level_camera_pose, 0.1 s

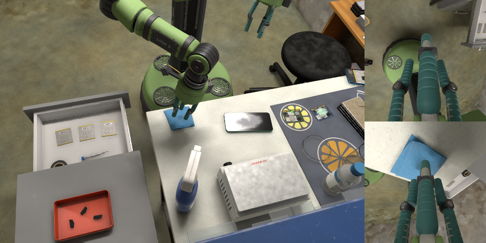R 36 745 479, -19 98 -6, -12 -9 -99, 31. L 279 637 739, -22 90 -37, -67 -41 -62, 46. Camera 1051, 5 86 51, 100 -5 0
R509686370481598494488491401031 L570659435478590463433459438046

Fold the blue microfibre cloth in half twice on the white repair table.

R511687369496600499489499401031
